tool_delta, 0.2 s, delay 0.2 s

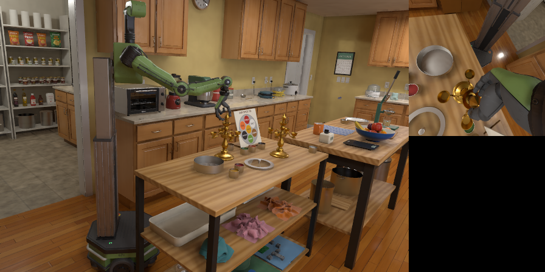R 158 367 1855, 53 84 -12, -82 55 16, 38, tips 15 20 124, 23 73 125, 6 73 125, -10 41 66. Base. Camera 640, 1 26 97, 100 -5 0

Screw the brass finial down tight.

R500499500500499498493t500500501i500494500m500495500r500500500 B500500500
